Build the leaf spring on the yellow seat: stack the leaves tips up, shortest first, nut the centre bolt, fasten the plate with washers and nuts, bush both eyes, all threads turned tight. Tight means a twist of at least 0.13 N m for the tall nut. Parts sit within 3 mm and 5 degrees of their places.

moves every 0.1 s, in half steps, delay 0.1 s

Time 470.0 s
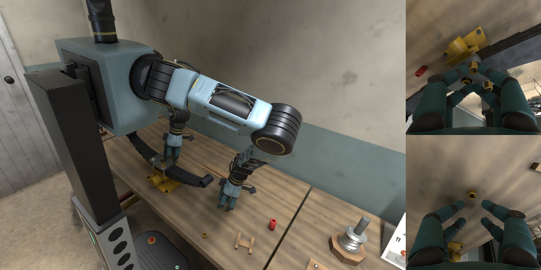C531 R526670398475597503486500401028t518478631i519522630m481522631r481478631e542555352 L466645441476597493528500404012t520514630i519486631m481494628r481505628e441553499

Lt499503500i500497500m500497500r500503500
hold
L496498499
L496500499
Li500499500m500497501r500504501
Lm500494502r500507502
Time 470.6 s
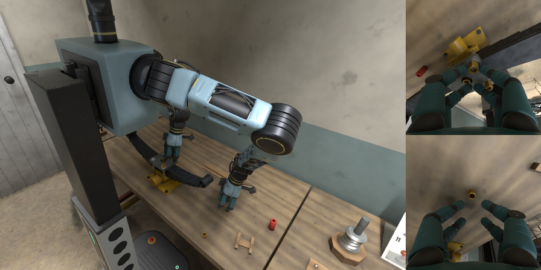C531 R526670398475597503486500401028t518478631i519522630m481522631r481478631e542555352 L466645441477597493528500404018t519517630i519482631m481491628r481508628e441553499

Lt500501501i500499500m500493503r500508503
Lm500493502r500507502
Lt499502501r500505502
Lm500497501r500504501
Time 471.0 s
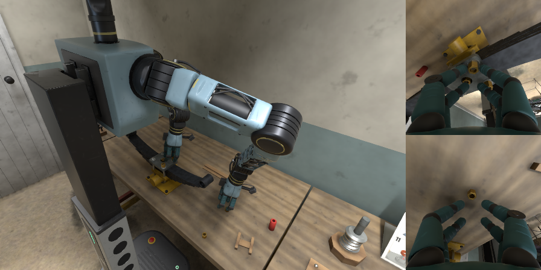C531 R526670398475597503486500401028t518478631i519522630m481522631r481478631e542555352 L466645441477597493528500404020t519518631i519481631m481484630r481516630e441553499

Lm500498501
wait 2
L498500499500494500500
L499500497500482500500
L499500497500470500500
L499500496500462500500
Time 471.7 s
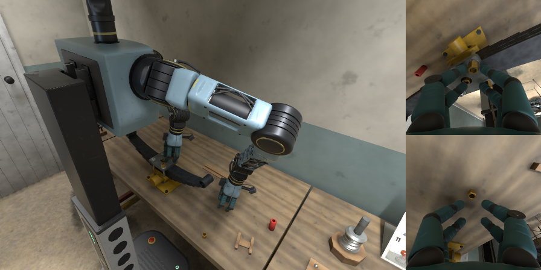C531 R526670398475597503486500401028t518478631i519522630m481522631r481478631e542555352 L466645441477597493529500404021t518519631i519481631m481481631r481519631e441553499

L499500496500458500500
L500500494500458500500
L499500496500464500500t500495500i500506500m500506500r500495500
L499498497500476500500
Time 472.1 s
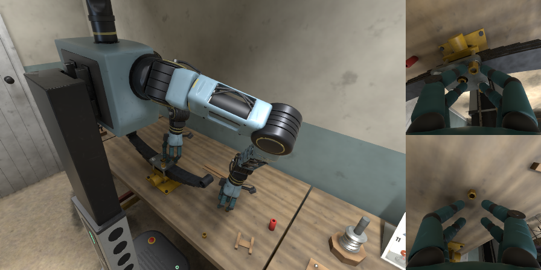C531 R526670398475597503486500401028t518478631i519522630m481522631r481478631e542555352 L466645440479597488550500414021t518519631i519481631m481481631r481519631e439554501

Lt500495500r500495500
Lt500499500i500501500
Lt500490496i500516493m500515494r500485494
L496500499t500480490i500530483m500528484r500473484
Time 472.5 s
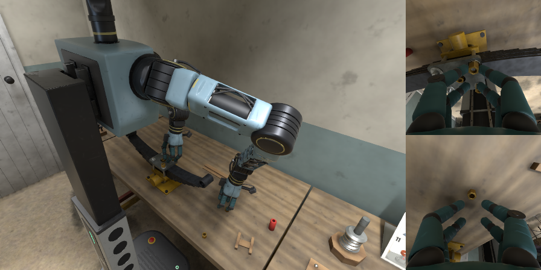C531 R526670398475597503486500401028t518478631i519522630m481522631r481478631e542555352 L466645440480597486559500419014t518515632i519485632m481487631r481514631e438554501

Lt500474485i500539473m500535475r500465475
Lm500529478r500471479
Lt500474485i500539473m500529478r500471479
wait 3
L496498501500508500500
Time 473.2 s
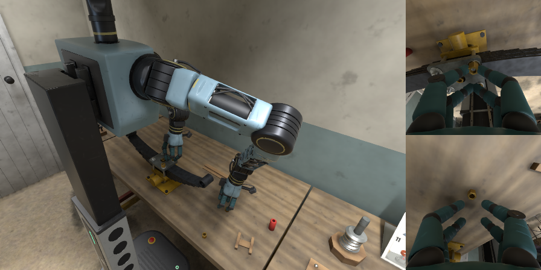C531 R526670398475597503486500401028t518478631i519522630m481522631r481478631e542555352 L466645440480597486559500419010t518513630i519487631m481496628r481505627e438554501

L495498502500522500500
L494498504500536500500
L494498504500544500500
L494498504500546500500
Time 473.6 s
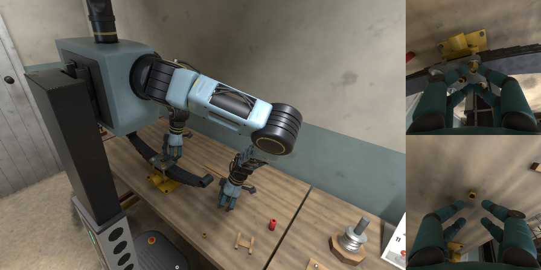C531 R526670398475597503486500401028t518478631i519522630m481522631r481478631e542555352 L466645440478597487551500414010t518513630i519487631m481496628r481505627e439554501

L496498505500546500500
L495498507500546500500
L495498507501548498500
L496498505501540498500
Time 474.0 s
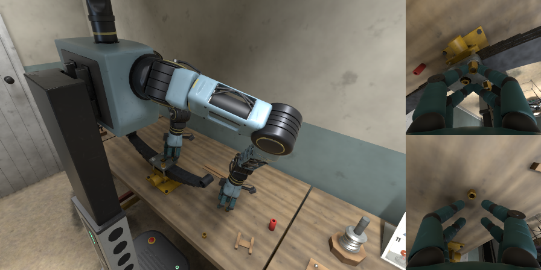C531 R526670398475597503486500401028t518478631i519522630m481522631r481478631e542555352 L466645441475597493529501404010t519513630i519486631m481496628r481505627e441553499

L496498505500528500500
L497498503500514500500t499475486i500540471
hold
hold
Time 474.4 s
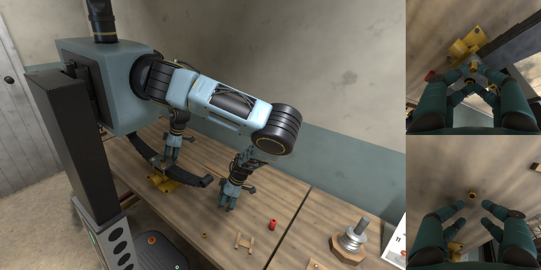C531 R526670398475597503486500401028t518478631i519522630m481522631r481478631e542555352 L465645441475597497513501401010t520513630i519486631m481496628r481505627e442553497

R497500501500494500500i500501501m500499500 Lt499481491i501532481m500523485r500477486
R497504501500488500500t500505499i500493499m500492498r500507499 L497496501t499493497i500512495m500508496r500492496
R496508499501480498500t500502500i500498500m500498500r500502500 Lt500501500i500499500m500499500r500501500
R496512499501472498500t500507498i500490497m500490497r500510497 L497492501
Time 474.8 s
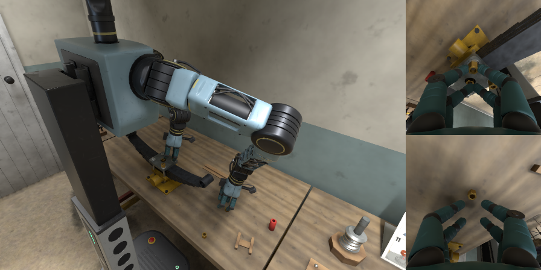C531 R526671398475597502490500401024t518480631i519520631m481519631r481480631e542555352 L465645442475597498511501401012t520514630i519486631m481495628r481506628e442553497

R496514499501468498500t500499501i500501501m500502501r500499501 L497480501t500502500i500497500m500498500r500502500
R496516499500466500500i500502501 L496466501499496497500t500503500i500496500m500496500r500504500
R496516499500472500500 L492464504499484497500t499512500i500489499m500485501r500514501
R496518499500480500500 L490468509499470496500t498510500i500491499m500484502r500515502
